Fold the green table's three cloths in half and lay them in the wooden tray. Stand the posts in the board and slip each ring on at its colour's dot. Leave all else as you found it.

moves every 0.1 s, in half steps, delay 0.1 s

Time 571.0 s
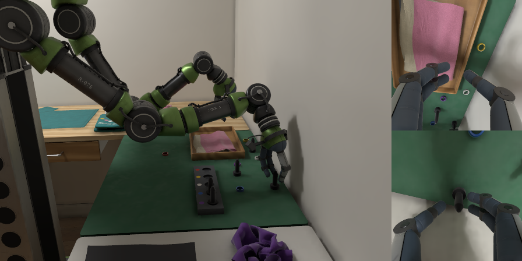C519 R557617477512599500462505592035t500474645i512526646m488526646e459570473 L529596567512599500597488520023t500520645i512481646m488480646e431588566

R498514500
R500506500
hold
hold
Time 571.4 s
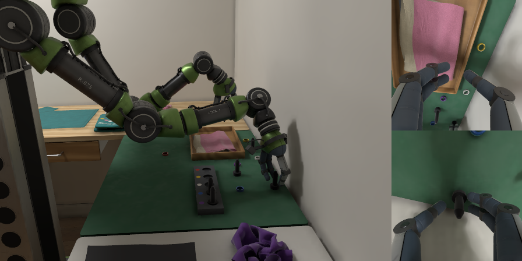C519 R557619477512599500462505592035t500474645i512526646m488526646e459570473 L529596567512599500597488520023t500520645i512481646m488480646e431588566

hold
Rt500503500i500496500m500497500
Rt500504500m500496500
Ri500496500
Rt500504500i500496500m500496500
Ri500496500m500496500
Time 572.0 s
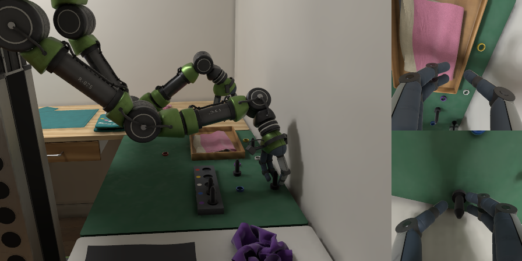C519 R557619477512599500462505592029t500477645i512522646m488523646e459570473 L529596567512599500597488520023t500520645i512481646m488480646e431588566

Rt500504500i500496500m500496500
Ri500496500m500496500
Rt500504500i500496500m500496500
Ri500496500m500496500
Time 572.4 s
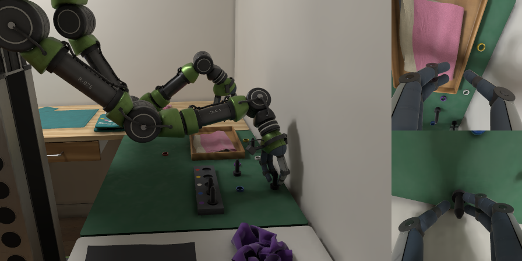C519 R557619477512599500462505592020t500481645i512518646m488519646e459570473 L529596567512599500597488520023t500520645i512481646m488480646e431588566

Rt500504500i500496500m500496500
Ri500496500m500496500
Rt500504500i500496500m500496500
Ri500495500m500496500
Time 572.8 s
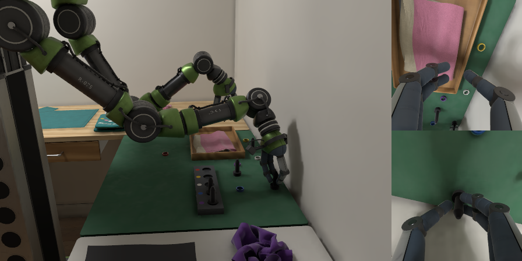C519 R557619477512599500462505592012t500485645i512513646m488514646e459570473 L529596567512599500597488520023t500520645i512481646m488480646e431588566

Rt500504500i500495500m500496500
Rt500499500i500499500m500501500
Rt500503499i500498499m500498499
Rt500506497i500496498m500496498
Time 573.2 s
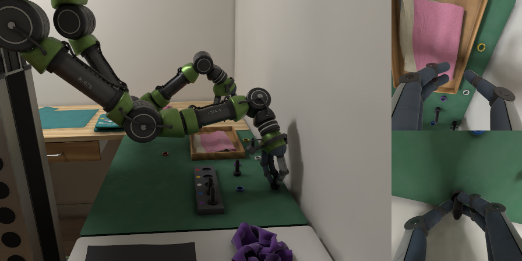C519 R557619477512599500462505592007t500487645i512510647m488512647e459570473 L529596567512599500597488520023t500520645i512481646m488480646e431588566

Rt500508497i500495498m500494498
Ri500495498
Rm500493498
hold
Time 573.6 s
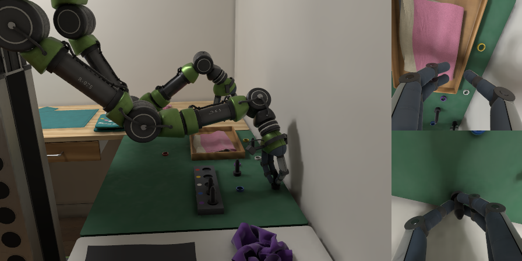C519 R557619477512599500462505592005t500489644i512509646m488512646e459570473 L529596567512599501597488520023t500520645i512481646m488480646e431588566

Rm500492497
Rt500503499i500498499m500495498
hold
hold
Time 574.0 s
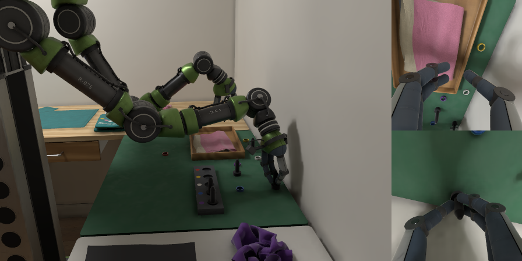C519 R557619477512599500462505592004t500489644i512509646m488511646e459570473 L529596567512599500597488520023t500520645i512481646m488480646e431588566

R496496499
R496492499
R494488499
R494482499
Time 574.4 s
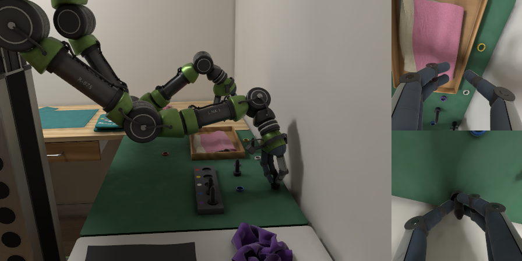C519 R557619477512599500462505592005t500489644i512509646m488511646e459570473 L529596567512599500597488520023t500520645i512481646m488480646e431588566

R492476499
R490472500
R484472500
R480472499500498500500
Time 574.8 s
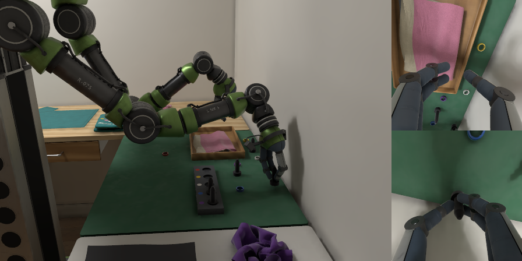C519 R556615476513599500462505592005t500489644i512509646m488511646e458571473 L529596567512599500597488520023t500520645i512481646m488480646e431588566

R469474499500494500500
R459478498500492500500
R449482498500488500500
R443486497500486500500
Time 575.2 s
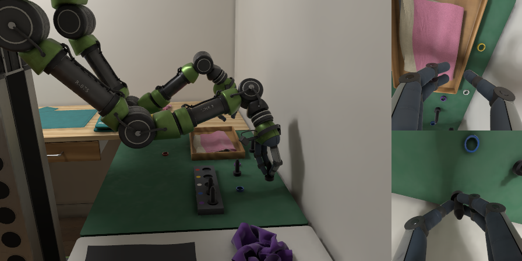C519 R550611476513599501458505591005t500489644i512509646m488511646e453576472 L529596567512599500597488520023t500520645i512481646m488480646e431588566

R439488497502480500500
R437492497502474502500
R435496498502468502500
R435498498502466502500
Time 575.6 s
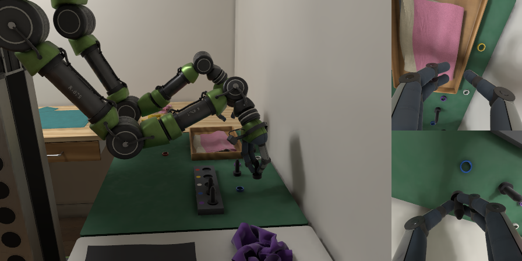C519 R540610476512599503446504584005t500489644i512509646m488511646e444583470 L529596567512599500597488520023t500520645i512481646m488480646e431588566

R433500500502464502500
R433498500502462502500
R433500500502462502500
R433500498502462502500
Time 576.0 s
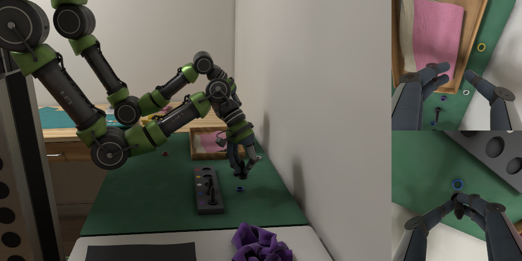C519 R529610476510599507430502571005t500489644i512509646m488511646e433589467 L529596567512599500597488520023t500520645i512481646m488480646e431588566

R433500498502462502500
R431500500502462502500m500494497
R433500500502462502500
R433500500502462502500
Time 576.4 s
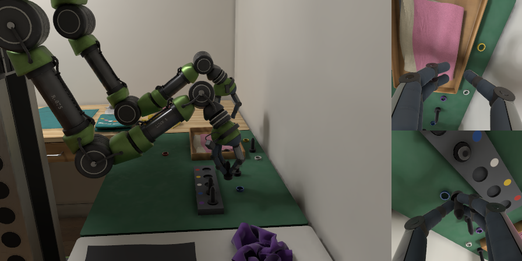C519 R520610476508599510418501557005t500488644i512509646m488511646e426592465 L529596567512599500597488520023t500520645i512481646m488480646e431588566

R439500499502466502500
R445502500502470502500
R458504500502476502500
R470506501502482502500
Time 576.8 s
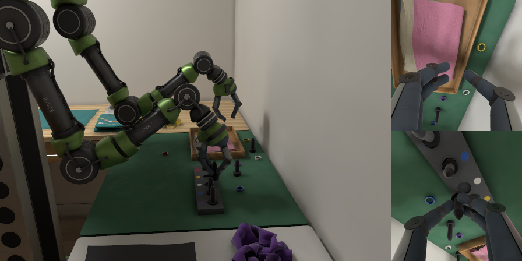C519 R510610476505599512408500540005t500488645i512509646m488511646e417595462 L529596567512599500597488520023t500520645i512481646m488480646e431588566

hold
R492504499500496500500
hold
hold
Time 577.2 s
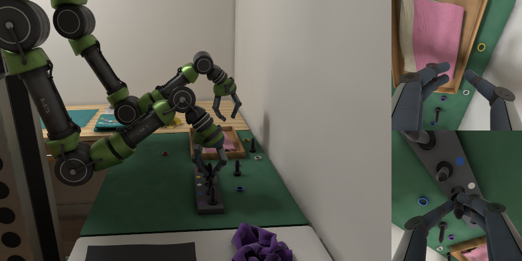C519 R507611476504599513406500535005t500488645i512509646m488511646e413596462 L529596567512599501597488520023t500520645i512481646m488480646e431588566

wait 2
R498500500498500500500
R498502500496500501500
R496504501494500503500
R496504501492500503500
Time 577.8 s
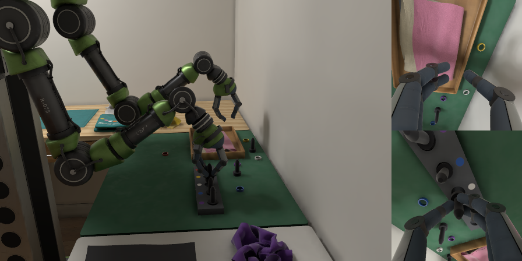C519 R507612476504599511406500535005t500488645i512509646m488511646e413596462 L529596567512599501597488520023t500520645i512481646m488480646e431588566

R496504499492500503500
R498504498494500501500
R498506498494500501500
R498508500
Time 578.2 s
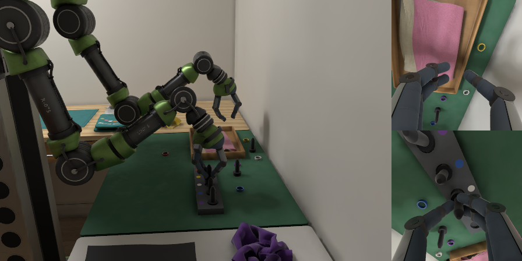C519 R507613476502600508406500535005t500488645i512509646m488511646e414596462 L529596567512599501597488520023t500520645i512481646m488480646e431588566

R498508500
R498508500
R498508500
R498510500
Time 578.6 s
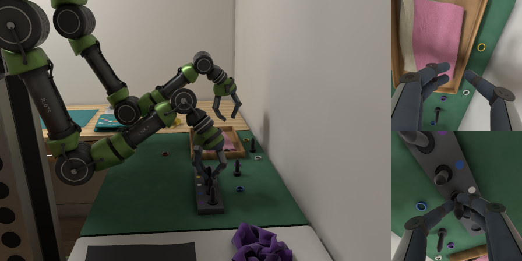C519 R507614476502600506406500535005t500488645i512509646m488511646e413596462 L529596567512599501597488520023t500520645i512481646m488480646e431588566

R498510500
R498510500
R498510498
R498508498i500499500
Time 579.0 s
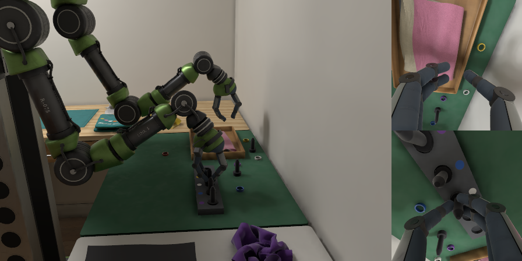C519 R507616476502600506406500535005t500488645i512509646m488511646e413596462 L529596567512599501597488520023t500520645i512481646m488480646e431588566

R498506498
hold
R498502500
Rt500505498i500498499
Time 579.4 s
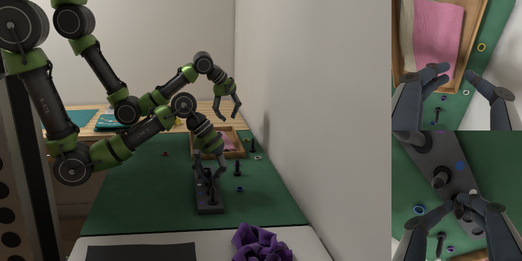C519 R507617476502600506406500535004t500488644i512509646m488511646e412596462 L529596567512599501597488520023t500520645i512481646m488480646e431588566

Rt500506498i500497499m500494498
Rt500507498m500493498
hold
Rt500503499i500498500m500496499
Rt500499500i500499500m500500499
Rt500498500i500501500m500501500
Rt500497500i500503500m500503500
Rt500496500i500505500m500504500
Rt500492500i500512500m500509500
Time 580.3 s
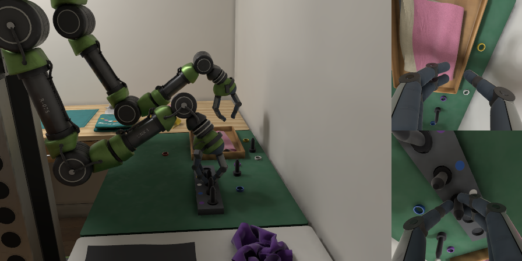C519 R507617476502600506406500535010t500485645i512511646m488514646e412596462 L529596567512599501597488520023t500520645i512481646m488480646e431588566

Rt500489500i500515500m500512500
Rt500490500i500512500
Rm500506501
hold
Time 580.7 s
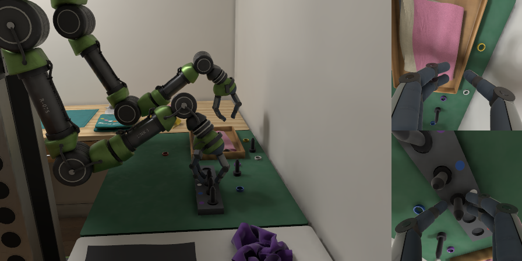C519 R507617476502600506406500535032t500475645i512524646m488524646e412596462 L529596567512599501597488520023t500520645i512481646m488480646e431588566

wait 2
R498498500
R498494500
R498488500
R498480500t500500501
R498472500
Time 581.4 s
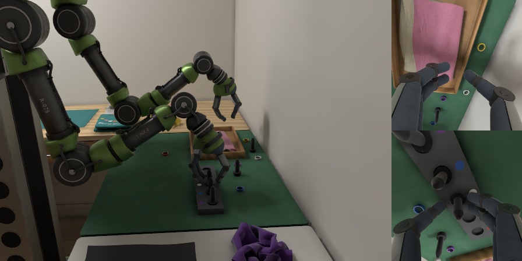C519 R507617476502600506406500535036t500473645i512526646m488526647e412596462 L529596567512599501597488520023t500520645i512481646m488480646e431588566

R500464500
R500460500
R498460500
R500462502
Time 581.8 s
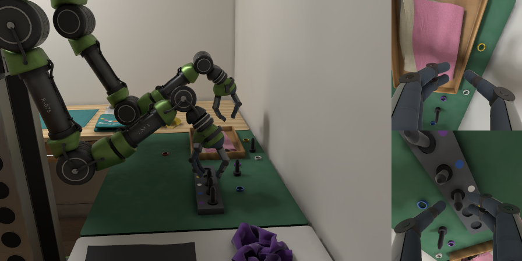C519 R507612476502600506406500535036t500473646i512526646m488526647e414596462 L529596567512599501597488520023t500520645i512481646m488480646e431588566

R505464507
R515470516
R527478528498500500500
R539488541
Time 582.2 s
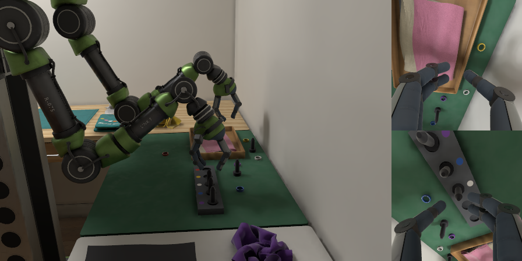C519 R509606478502600506406500535036t500473646i512526646m488526647e420594464 L529596567512599501597488520023t500520645i512481646m488480646e431588566

R548494549496500501500
R555498556496500501500
R558500560494500501500
R558500560
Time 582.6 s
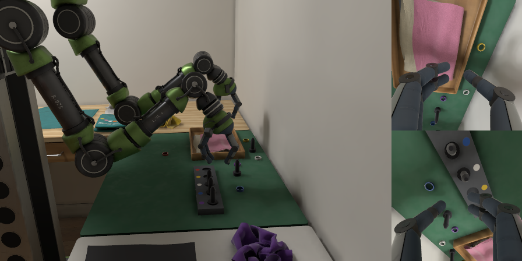C519 R515605485502600504406500535036t500473646i512526646m488526647e426592467 L529596567512599501597488520023t500520645i512481646m488480646e431588566

R558500560496500501500
R555502556496500501500
R551506553496500501500
R541510542
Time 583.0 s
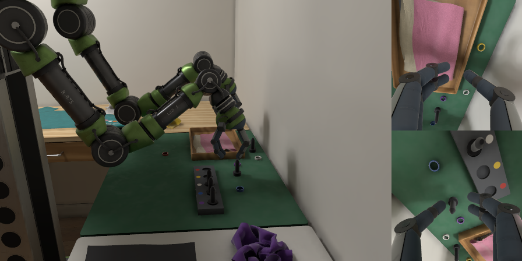C519 R525605494501600501406500535036t500473646i512526646m488526647e435587473 L529596567512599501597488520023t500520645i512481646m488480646e431588566

R529516530498500500500
R517522518
R507526509
R501530504
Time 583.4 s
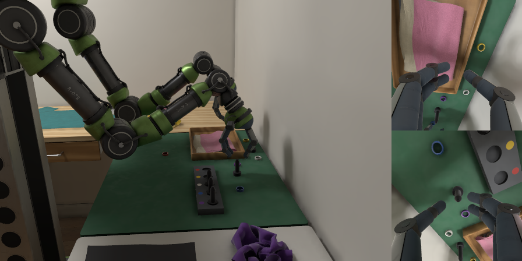C519 R531608500500600500406500535036t500473646i512526646m488526647e440584477 L529596567512599500597488520023t500520645i512481646m488480646e431588566

R498532500
R498532500
R498532500
R498532498
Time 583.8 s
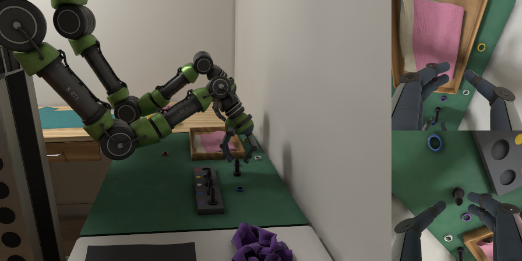C519 R532613501500600500406500535036t500473646i512526646m488526647e439584476 L529596567512599500597488520023t500520645i512481646m488480646e431588566

R498530498
R498522498
R498516498
hold
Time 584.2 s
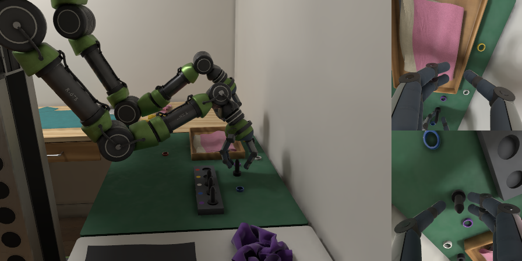C519 R532618501500600500406500535036t500473646i512526646m488526647e438585476 L529596567512599500597488520023t500520645i512481646m488480646e431588566

R500504500
hold
hold
hold
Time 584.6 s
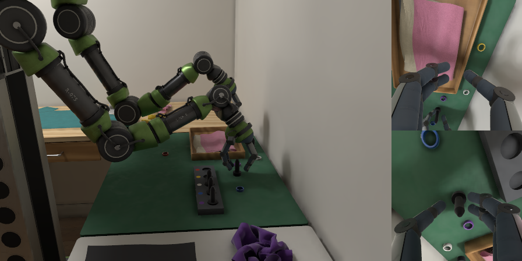C519 R532619501500600500406500535036t500473646i512526646m488526647e437585476 L529596567512599500597488520023t500520645i512481646m488480646e431588566

Rt500505500i500497501m500495500
Rt500506500i500496501
Rt500506500i500495500m500494500
Rt500506500i500494500m500494500
Rt500506500i500494500m500495500
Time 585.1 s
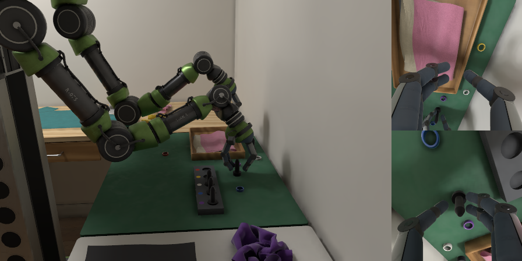C519 R532619501500600500406500535027t500478646i512523647m488521647e437585476 L529596567512599500597488520023t500520645i512481646m488480646e431588566

Rt500506500i500495500m500494500
Rt500506500i500494500m500494500
Rt500506500i500494500m500494500
Rt500506500i500494500m500494500
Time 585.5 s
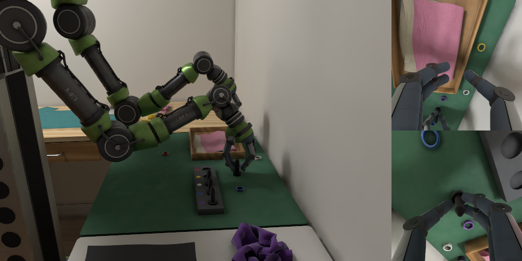C519 R532619501500600500406500535013t500485646i512516647m488515647e437585476 L529596567512599500597488520023t500520645i512481646m488480646e431588566

Rt500506500i500494500m500494500
Rt500502499i500498499m500499499
Rt500505497i500495498m500497498
Rt500508495i500493496m500495497
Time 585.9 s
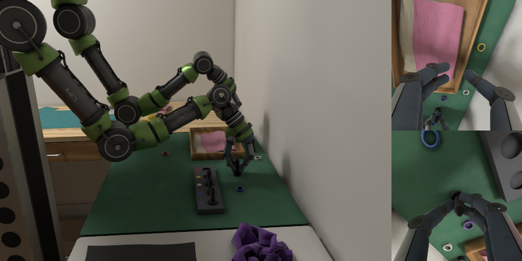C519 R532619501500600500406500535006t500489647i512513648m488511647e438585476 L529596567512599500597488520023t500520645i512481646m488480646e431588566

Rt500510495i500492496m500494497
Rt500508497
Ri500491497
hold
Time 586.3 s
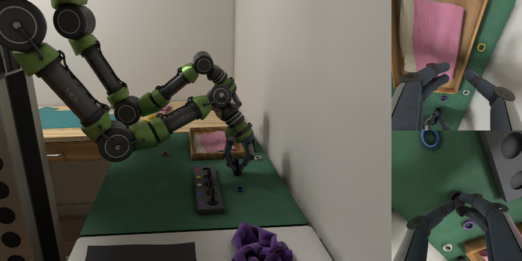C519 R532619501500600500406500535003t500491645i512513647m488510646e437585476 L529596567512599500597488520023t500520645i512481646m488480646e431588566

Rm500495499
hold
hold
R498496498
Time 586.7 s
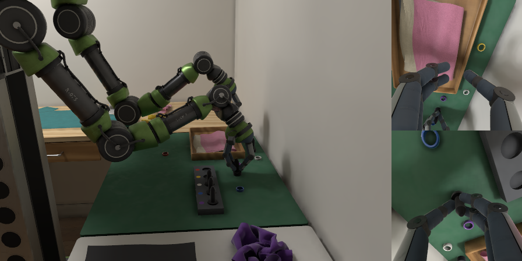C519 R532619501500600500406500535003t500491645i512513647m488509646e437585476 L529596567512599500597488520023t500520645i512481646m488480646e431588566

R498494498
R498488498
R498482500
R498476500
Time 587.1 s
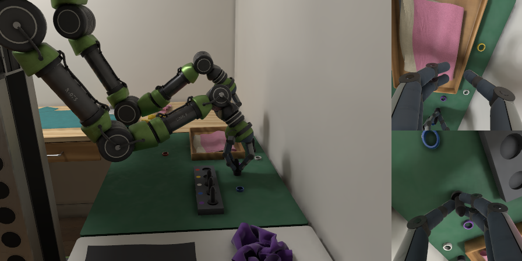C519 R532619501500600500406500535003t500491645i512513647m488509646e438585476 L529596567512599500597488520023t500520645i512481646m488480646e431588566

R498474500
R498472498
R498472498
R493474497
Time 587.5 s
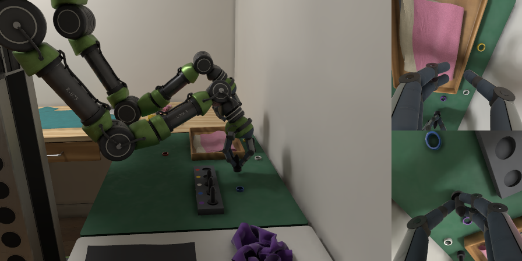C519 R532614501500600500406500535003t500491645i512513647m488509646e439585476 L529596567512599500597488520023t500520645i512481646m488480646e431588566

R487476494
R476482491
R468486487500500502500
R459492482
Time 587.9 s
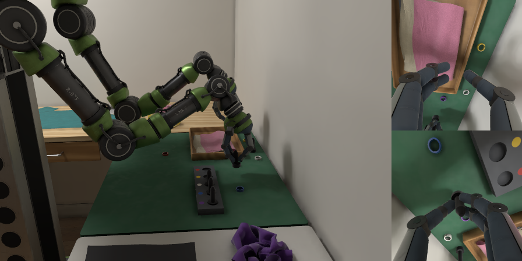C519 R530611500500600500406500535003t500491645i512513647m488509646e437586475 L529596567512599500597488520023t500520645i512481646m488480646e431588566

R454496479
R450498477501500504500
R448498478
R448498478
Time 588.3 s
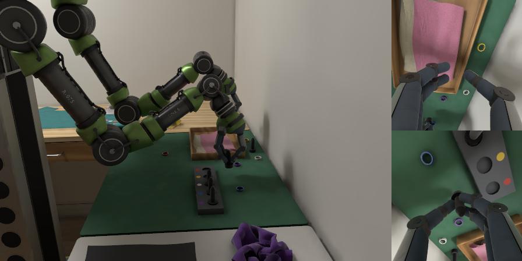C519 R523610497499600500406499535003t500491645i512513647m488509646e433588474 L529596567512599500597488520023t500520645i512481646m488480646e431588566

R448498478502500502500
R448500476503500504500
R448500476
R452500479
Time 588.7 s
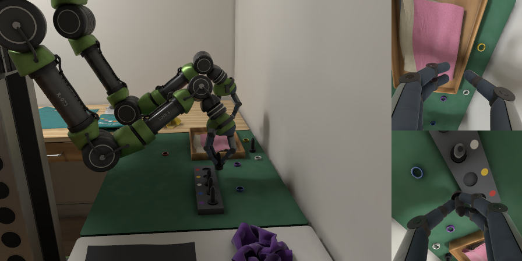C519 R515610493498600501406497535003t500491645i512513647m488509646e427591471 L529596567512599500597488520023t500520645i512481646m488480646e431588566

R459502482
R470504486500500502500
R478504491
R487504494
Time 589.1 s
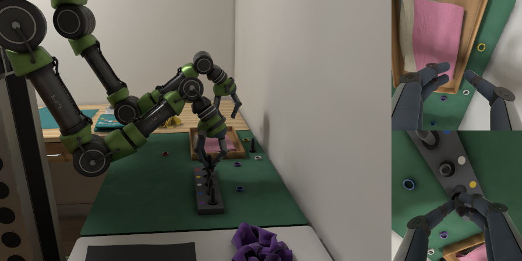C519 R508611490497600502406496535003t500491645i512513647m488509646e421593468 L529596567512599500597488520023t500520645i512481646m488480646e431588566

R493504497
hold
hold
hold
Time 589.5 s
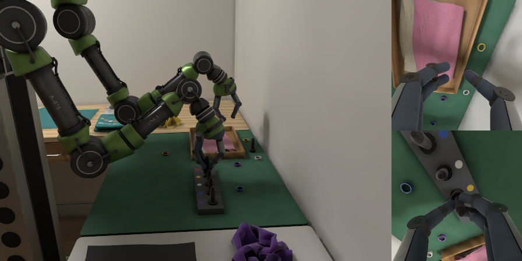C519 R507612490496600502406496535003t500491645i512513647m488509646e420594468 L529596567512599500597488520023t500520645i512481646m488480646e431588566

R498500500
R498502500500500502500
R500504500
R500504500499500504500
R500506500
